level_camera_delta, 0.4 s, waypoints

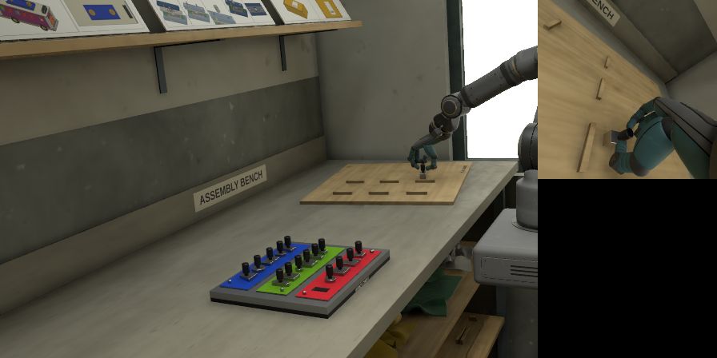R 399 397 1763, -1 100 2, -63 -2 78, 13, tips 14 22 91, 14 57 92, 5 37 62. Base. Camera 433, -2 21 98, 99 10 0

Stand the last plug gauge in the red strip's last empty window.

R500500500500500500491t500505500i501492500m500500500 B500500500
